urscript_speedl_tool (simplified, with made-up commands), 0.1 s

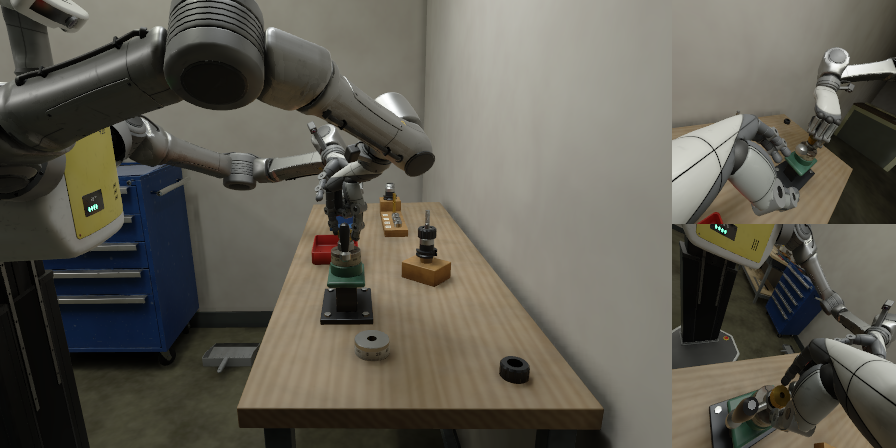R 10 250 815, 0 100 -2, -63 1 77, 22, tips 14 24 134, 16 78 136, 7 47 80, -11 43 71. L -17 222 998, -40 57 -71, -87 0 49, 45, tips 14 -20 134, 25 -81 135, 6 -81 135, -11 -43 71. Camera 413, -1 28 96, 100 3 0

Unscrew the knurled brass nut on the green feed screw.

right: speedl(in_tool([-0.006, 0.000, -0.005, -0.05, -0.03, 2.07]), a=5)
right: rq_move(207)
right: set_thumb([0.002, 0.020, 0.000])
right: set_index([0.001, -0.040, 0.001])
right: set_middle([0.000, 0.000, 0.000])
right: set_ring([0.000, 0.000, 0.000])
left: speedl(in_tool([0.000, 0.000, 0.000, 0.00, 0.00, 0.00]), a=5)
left: rq_move(145)
left: set_thumb([0.000, 0.000, 0.000])
left: set_index([0.000, 0.000, 0.000])
left: set_middle([0.000, 0.000, 0.000])
left: set_ring([0.000, 0.000, 0.000])
